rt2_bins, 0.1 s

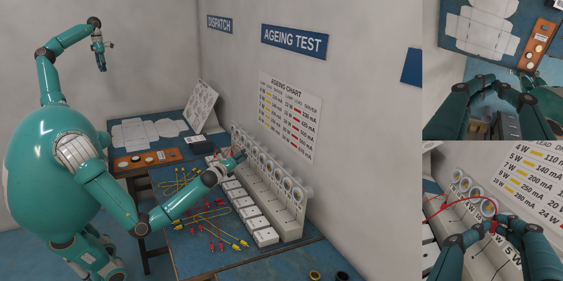R 660 -317 180, 94 34 -1, 28 -73 62, 6, tips 0 -11 145, 12 14 146, -12 11 147. L 330 511 467, 0 0 -100, 0 -100 0, 0, tips 0 6 145, 12 -3 146, -12 -3 146. Base. Camera -40 -1202 824, 47 76 -45, 84 -54 -3

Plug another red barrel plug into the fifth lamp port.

0 131 127 119 147 133 113 255 128 128 128 128 128 128 128 128 128 128 128 128 128 128 128 254 128 128 128 128 128 128 128 128 128 128 128 128
